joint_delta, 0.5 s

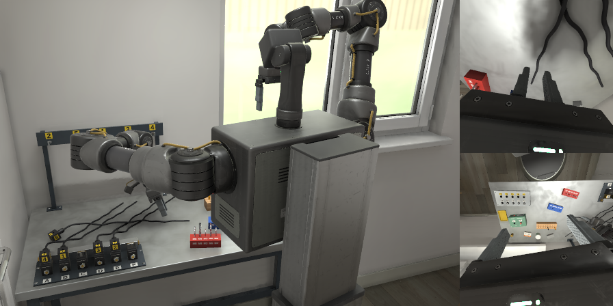R joints 159 26 -97 126 -64 63 -158, 285 -138 477, 0 0 -100, 0 100 0, 110. L joints 85 28 -99 89 -67 10 39, 531 150 54, -12 -28 -95, 92 -38 0, 26. Torso joints 725. Base. Camera -702 637 806, 79 -49 -37, -52 -85 2

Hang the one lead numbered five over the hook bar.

R500500499499500500499500 L484492491477512496472500 B500500500
